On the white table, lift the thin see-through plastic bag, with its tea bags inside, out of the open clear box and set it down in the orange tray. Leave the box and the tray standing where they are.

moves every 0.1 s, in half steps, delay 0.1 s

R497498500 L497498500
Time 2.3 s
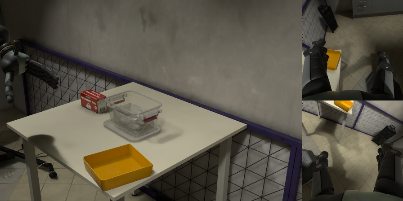C523 R347663425571546553570459441126t500425645i523574647m500574647r477574647e226651396 L406615543558559444424514437126t500576645i523426647m500426647r477426647e337608642

L501500507500498500500t500496500i500504500m500504500r500504500
L507504521500496503500t500495500i500505500m500505500r500505500
L517512539500492508500t500495500i500505500m500505500r500505500
L526518556502488513500t500496500i500504500m500504500r500504500
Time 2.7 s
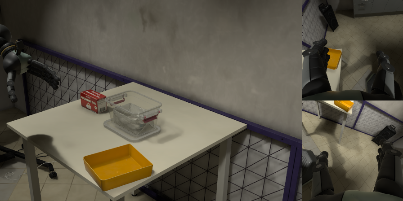C523 R347662425571546553570459441126t500425645i523574647m500574647r477574647e226651396 L408616547558561445425512434122t500571645i523431647m500431647r477431647e335609643

L535524573502482516500t500496500i500505500m500505500r500505500
L539528583503478520500i500504500m500504500r500504500
L541530590503472523500t500497500i500504500m500504500r500504500e477466497
L542530589503468525500t500497500i500504500m500504500r500504500e474442495
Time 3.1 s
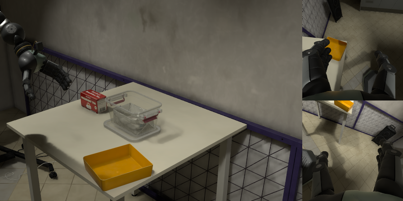C523 R347662425571546553570459441126t500425645i523574647m500574647r477574647e226651396 L416622564556570455436502423113t500567645i523437647m500437647r477437647e329605643

L542530589503464525500t500497500i500504500m500504500r500504500e483434489
L542528589506460525500t500497500i500504500m500504500r500504500
L543530587506458525500t500494500i500504500m500504500r500504500
L545530586506456523500t500496500i500504500m500504500r500504500e518436476
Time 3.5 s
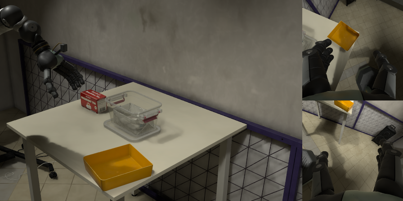C523 R347663425571546553570459441126t500425645i523574647m500574647r477574647e226651396 L426629584551582473461494408104t500563646i523441647m500441647r477441647e329593640

L543530587507454521500t500494500i500504500m500504500r500504500e521434473
L541528587509454520500t500497500i500504500m500504500r500504500e531434466
L543530587509452517500t500495500i500504500m500504500r500504500e542440463
L542528586510450515500t500493500i500504500m500504500r500504500
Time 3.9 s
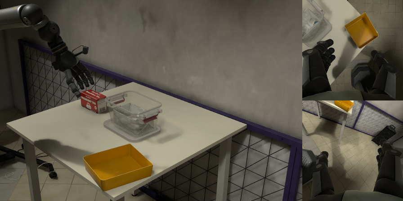C523 R347662425571546553570459441126t500425645i523574647m500574647r477574647e226651396 L434635601544589492491495401095t500558646i523445647m500445647r477445647e333582635

L543530587510450513500t500490499i500504500m500504500r500504500e559460460
R499500501 L543530587511452511500i500505500m500505500r500505500e560466455
L542530586513452507500t500492500i500505500m500505500r500505500e569482458
L542530586514452505500i500505500m500505500r500505500e573488454
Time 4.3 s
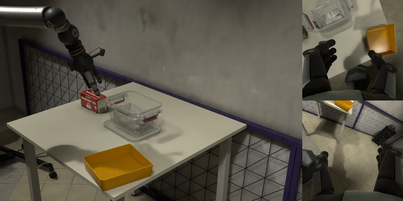C523 R347663425571546553570459441126t500425645i523574647m500574647r477574647e226652396 L445643623533593516532505405080t500549645i523451647m500451647r477451647e349572625

L543530587513456504500t500495500i500505500m500505500r500505500e576494451
L543532587514458503500t500501500i500505500m500505500r500505500
L543532587514462500500t500500499i500504500m500504500r500504500
L543532587513464498500t500499500
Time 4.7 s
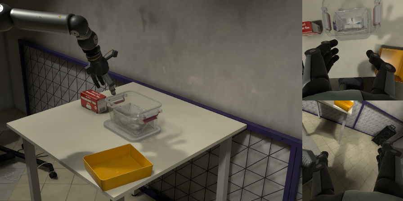C523 R348663425571546553570459441126t500425645i523574647m500574647r477574647e226652396 L455650643522591534560515421073t500547645i523457647m500457647r477457647e366574615

L539528580513470498500t500497500
L532524568510480498500i500503500m500503500r500503500
L529520562508484497500t500501500i500501500m500501500r500501500
L525518558506488497500t500499500i500499500m500499500r500499500
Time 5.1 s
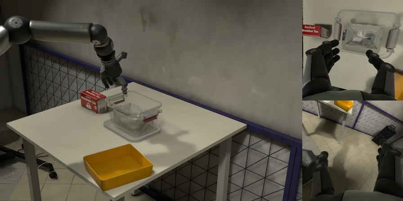C523 R348663425571546553570459441126t500425645i523574647m500574647r477574647e225652396 L463656659516589544573520434069t500545645i523459647m500459647r477459647e381584607

L523518553i500499500m500499500r500499500
L520516548501498499500
L516510538
L509504525
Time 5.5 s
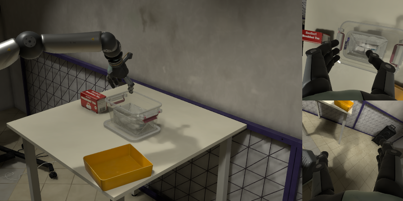C523 R348663425571546553570459441126t500425645i523574647m500574647r477574647e225652396 L468660668514588545575520437069t500544645i523458647m500458647r477458647e388594601

L503502517
L502500513
hold
hold
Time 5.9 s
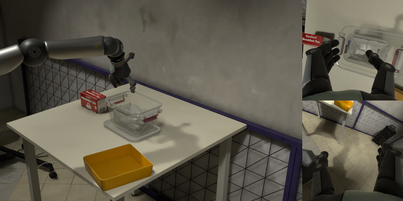C523 R347663425571546553570459441126t500425645i523574647m500574647r477574647e225652396 L469660672515588545575520437069t500544645i523458647m500458647r477458647e392600599

hold
hold
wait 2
L493496499
hold
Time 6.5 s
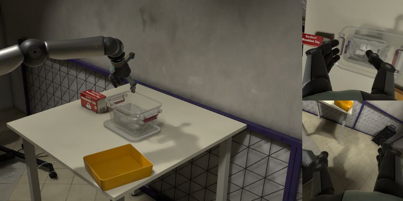C523 R348663425571546553570459441126t500425645i523574647m500574647r477574647e225652396 L469660672515588545575520437069t500544645i523458647m500458647r477458647e391600599

L493496499
hold
hold
hold
L500516500
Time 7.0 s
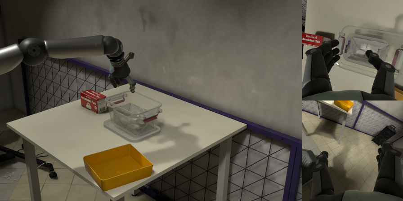C523 R348663425571546553570459441126t500425645i523574647m500574647r477574647e225652396 L469660672515588545575520437069t500544645i523458647m500458647r477458647e391599600

L503536500
L503554500
L503564500501500499500
L500566500
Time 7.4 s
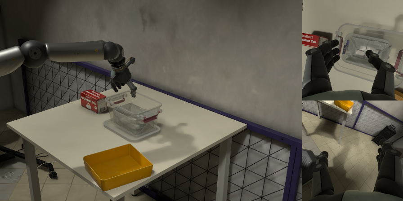C523 R348663425571546553570459441126t500425645i523574647m500574647r477574647e225652396 L470670672515588545575520437069t500544645i523458647m500458647r477458647e392604600

L497560500
L497552500
L497544500
L496536499
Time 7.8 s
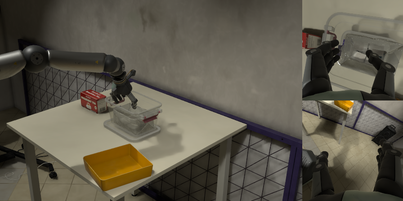C523 R348663425571546553570459441126t500425645i523574647m500574647r477574647e225652396 L470683672515588546575520437069t500544645i523458647m500458647r477458647e392608601

L494530500
L497520500
L497514500
hold
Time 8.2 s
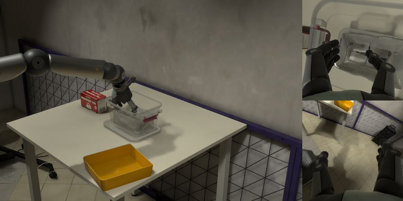C523 R347663425571546553570459441126t500425645i523574647m500574647r477574647e225652396 L470689672515588546575520437069t500544645i523458647m500458647r477458647e392611601

hold
Lt500499500i500502500m500502500r500502500
Lt500495500i500505500m500505500r500505500
Lt500492500i500508500m500508500r500508500
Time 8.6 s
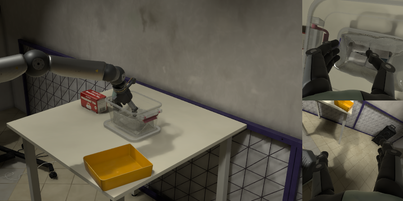C523 R347663425571546553570459441126t500425645i523574647m500574647r477574647e225652396 L470690672515588546575520437066t500543645i523459647m500459647r477459647e392611601

Lt500489500i500511500m500511500r500511500
Lt500488500i500512500m500512500r500512500
Lt500488500i500512500m500512500r500512500
Lt500488500i500511500m500511500r500511500
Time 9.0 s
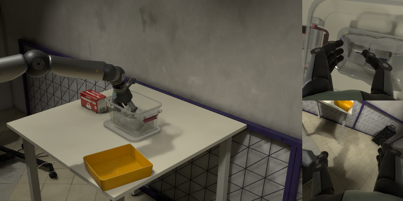C523 R348663425571546553570459441126t500425645i523574647m500574647r477574647e225652396 L470690672515588546575520437041t500531645i523472647m500472647r477472647e392611601

Lt500497499i500502499m500502499r500502499
Lt500493498i500504499m500504499r500504499
Lt500497500i500503500m500503500r500503500
Lt500499500i500500501m500500501r500500501
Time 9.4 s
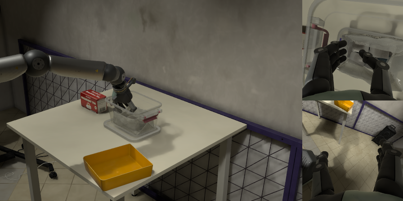C523 R348663425571546553570459441126t500425645i523574647m500574647r477574647e225652396 L470690672515588546575520437028t500524644i523478646m500478646r477478646e392611601

Lt500496499i500502500m500502500r500502500
Lt500498500
hold
Lt500495499i500503499m500503499r500503499
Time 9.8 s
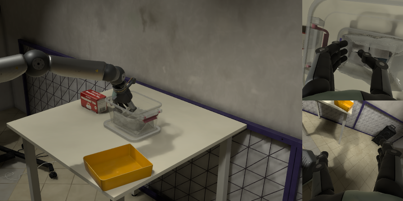C523 R348663425571546553570459441126t500425645i523574647m500574647r477574647e225652396 L470690672515588546575520437024t500522644i523480646m500480646r477480646e392611601

Lt500499500i500502500m500502500r500502500
Lt500497501i500504501m500504501r500504501
Lt500497501
Li500505500m500505500r500505500
Lt500495500i500506500m500506500r500506500
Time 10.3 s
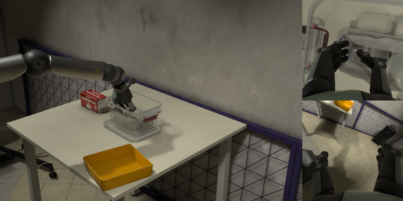C523 R348663425571546553570459441126t500425645i523574647m500574647r477574647e225652396 L470690672515588546575520437018t500519645i523483647m500483647r477483647e392611601

Lt500495500i500506500m500506500r500506500
Lt500495500i500505500m500505500r500505500
Lt500495500i500506500m500506500r500506500
Lt500495500i500506500m500506500r500506500
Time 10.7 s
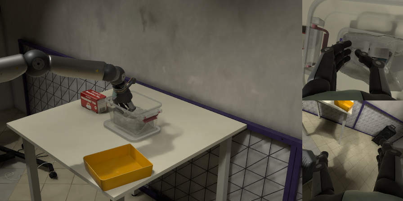C523 R348663425571546553570459441126t500425645i523574647m500574647r477574647e225652396 L470690672515588546575520437006t500513645i523490647m500490647r477490647e392611601

Lt500495500i500506500m500506500r500506500
Lt500495500i500506499m500506499r500506499
Lt500495500i500506499m500506499r500506499
Lt500494500
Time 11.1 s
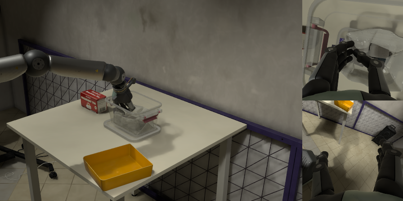C523 R348663425571546553570459441126t500425645i523574647m500574647r477574647e225652396 L470690672515588546575520437000t500509645i523497647m500495647r477496647e392611601

Lt500494499
Lt500497499i500499500m500504498r500500501
Lt500493497i500502499m500507497r500502499
Lt500490495i500504498m500509496r500504498
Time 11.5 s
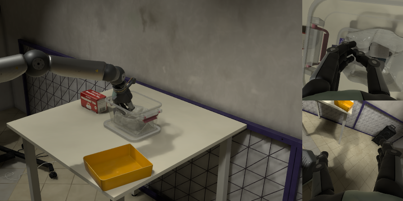C523 R348663425571546553570459441126t500425645i523574647m500574647r477574647e225652396 L470690672515588546575520437000t500508646i523499646m500494648r477499647e392611601

Lt500487493i500506498m500511495r500506497
Lt500488494r500504498
L496494499i500502499
L496488499
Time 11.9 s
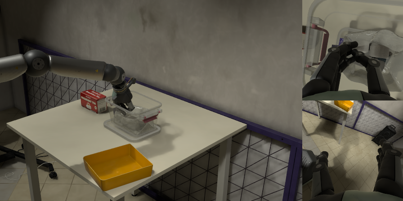C523 R348663425571546553570459441126t500425645i523574647m500574647r477574647e225652396 L470690672515588546575520437000t500505645i523505644m500493648r477504644e392611601

L497478497m500512495
L499464496
L499450496t500501500i500491503m500503498r500492503
L497434494500500497500m500502498
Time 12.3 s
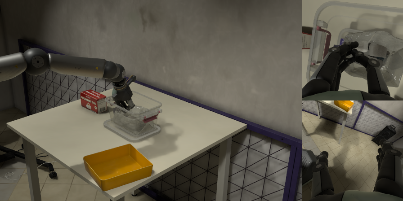C523 R348663425571546553570459441126t500425645i523574647m500574647r477574647e225652396 L471684671515588546575520437000t500505645i523505644m500493649r477504644e392607601

L497420494t500501500
L497410494501502499500t500498499i500498500m500503498r500497500
L496402496503502497500m500504499r500499500
L497396497t500497499m500504499e496464490
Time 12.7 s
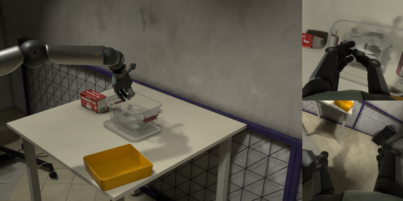C523 R347663425571546553570459441126t500425645i523574647m500574647r477574647e225652396 L471667670517587546575519436000t500507645i523497646m500492648r477497646e390597601

L497396497503500497500r500501500e501470482
L496398496504502496500e503472480
L496394496504502496500e501472479
L494396497503500497500
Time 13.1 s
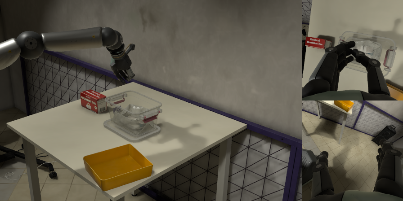C523 R348663425571546553570459441126t500425645i523574647m500574647r477574647e225652396 L472645670520585548575518436000t500507645i523497646m500492648r477498646e390591597

L496396499503500497500r500499500
L496398499504502496500
L496408499
L496420499
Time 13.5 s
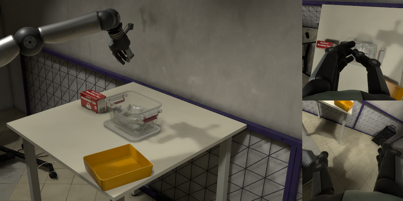C523 R348663425571546553570459441126t500425645i523574647m500574647r477574647e225652396 L471623670523584550574518436000t500507645i523497646m500492648r477497646e390587593

L497440500501500499500
L497460500
L496476499
L496488501
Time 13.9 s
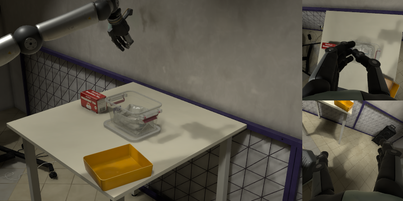C523 R348663425571546553570459441126t500425645i523574647m500574647r477574647e225652396 L471612669523583550575518436000t500507645i523497646m500492648r477497646e390587593

L496494501
hold
hold
hold
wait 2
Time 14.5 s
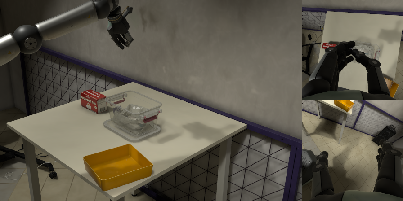C523 R348663425571546553570459441126t500425645i523574647m500574647r477574647e225652396 L471611670523583550575518436000t500507644i523497646m500492647r477497646e390587593

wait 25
Lm500503498
hold
Lt500498498
Lm500504499r500501500
hold
L497502500m500503499r500500499
L496518501t500506501i500492502m500496500r500492501e500496497
L496538504t500519501i500480502m500486500r500485501e496488499
L496558504499500501500t500521501i500476501m500480500r500474501e494490503
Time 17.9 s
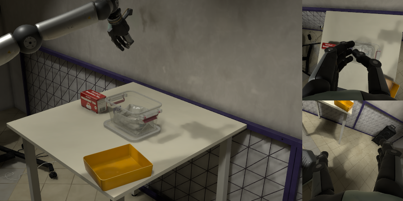C523 R348663425571546553570459441126t500425645i523574647m500574647r477574647e225651396 L471615670523583550575518436006t500512645i523490647m500488648r477491647e390585593

L496578507497500503500t500522500i500483499m500484499e497504509
L496590510497498503500i500487499m500486499r500485499e500516514
L496594510496498504500t500508499m500492499e502522516
L494594509496498504500r500497500e503528517
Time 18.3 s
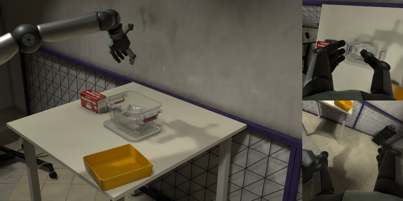C523 R348663425571546553570459441126t500425645i523574647m500574647r477574647e225651396 L471634672521585548575518436044t500532645i523471647m500470647r477470646e389587596

L496592507497498503500t500501500m500499500e504534516
L496590507e504536516
L496580507499500501500e504534513
L494568506499500501500e504528510
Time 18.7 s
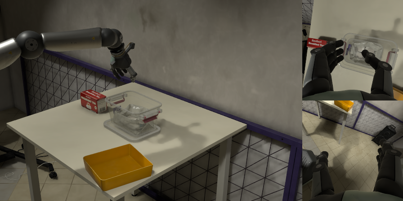C523 R348663425571546553570459441126t500425645i523574647m500574647r477574647e225652396 L471654673518586547575519436047t500533645i523469647m500469647r477469647e390595599

L494552506
L494534503
L496518501
L497506500
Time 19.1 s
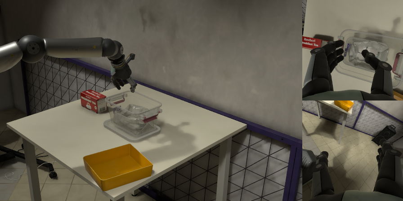C523 R347663425571546553570459441126t500425645i523574647m500574647r477574647e225651396 L471663674518586547575519436047t500533645i523469647m500469647r477469647e390598601

hold
hold
L496500501
L499514504t500498500i500501500m500501500r500501500
L499532507500498503500t500494499i500503499m500503499r500503499
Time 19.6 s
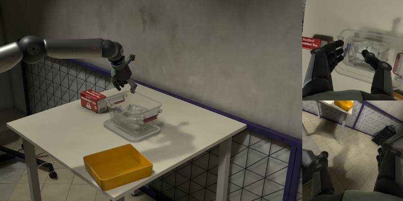C523 R347663425571546553570459441126t500425645i523574647m500574647r477574647e225651396 L471664675518586547575519436047t500533645i523469647m500469647r477469647e390599601

L500552508t500499500i500501500m500501500r500501500
L500562506501498504500
L499564504501496504500t500501500
L497558503
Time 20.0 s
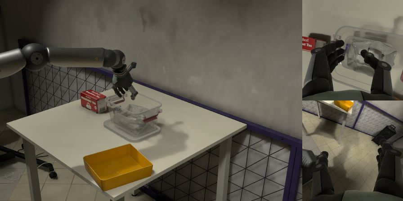C523 R348663426571546553570459441126t500425645i523574647m500574647r477574647e225651396 L472676676514587548575522438043t500531645i523470646m500470647r477470647e393609600

L496552501
L496544499e504518499
L499536499e503514497
L499528499e501516499
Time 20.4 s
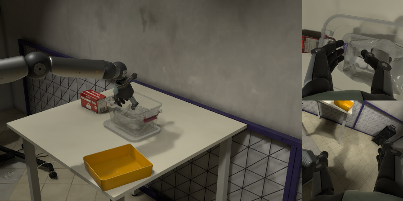C523 R347662426571546553570459441126t500425645i523574647m500574647r477574647e225651396 L471688676513587548576522439044t500531645i523470647m500470647r477470647e393613599

L496520499e501510499
L496512499e501504499
L496504499e501502499
Le500504500
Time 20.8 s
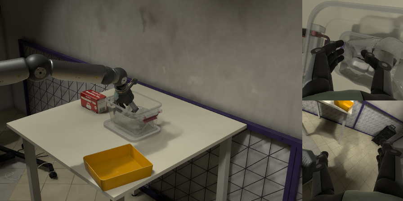C523 R348662425571546553570459441126t500425645i523574647m500574647r477574647e225651396 L471692676513587548576522439044t500531645i523470647m500470647r477470647e393614599

hold
hold
hold
hold
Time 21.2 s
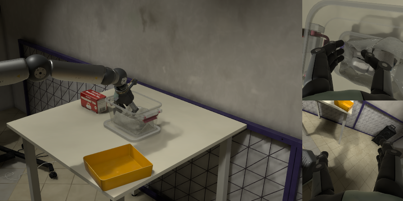C523 R348663425571546553570459441126t500425645i523574647m500574647r477574647e225651396 L471692676513587548576522439044t500531645i523470647m500470647r477470647e393615600

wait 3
L497498500t500499500i500501500m500501500r500501500
L497500500t500496500i500504500m500505500r500505500e500502497
Li500505500e501496496
L497500497t500495500i500505500m500505500r500505500
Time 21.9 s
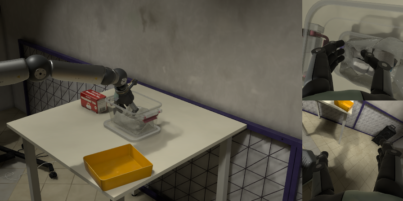C523 R348663425571546553570459441126t500425645i523574647m500574647r477574647e225651396 L471693676513587548576522439038t500529645i523473647m500473647r477473647e394614599

Lt500498500i500501500m500501500r500501500
Lt500493498i500503499m500503499r500503499
Lt500490497i500505499m500505499r500506499
Lt500490497m500506499
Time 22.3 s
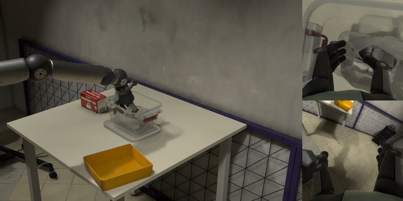C523 R348663425571546553570459441126t500425645i523574647m500574647r477574647e225652396 L472693676513587548576522439028t500523643i523477646m500477646r477477646e394614599

Lt500492498i500505499m500505499r500505499
Lt500494499i500504499m500504499r500504499
Li500504500m500504500
Lt500497500i500503500r500503500
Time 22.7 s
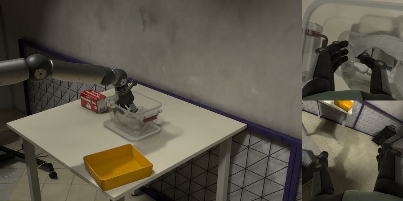C523 R348663425571546553570459441126t500425645i523574647m500574647r477574647e225652396 L472693676513587548576522439015t500515642i523482645m500482645r477482645e394614599

Lt500497500i500503500m500503500r500503500
Lt500497500i500503500m500503500r500503500
Lt500497500i500503500m500503500r500503500
Lt500497500i500503500m500503500r500503500
Lt500497500i500503500m500503500r500503500
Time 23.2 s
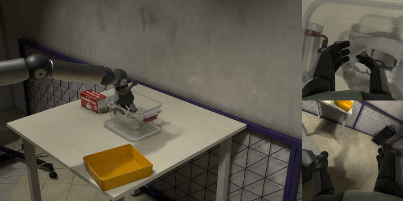C523 R348663425571546553570459441126t500425645i523574647m500574647r477574647e225652396 L472693676513587548576522439008t500511642i523486645m500486645r477486645e394614599

Lt500497500i500503500m500503500r500503500
Lt500497499i500503499m500503499r500503499
Lt500497499i500503499m500503499r500503499
Lr500503500
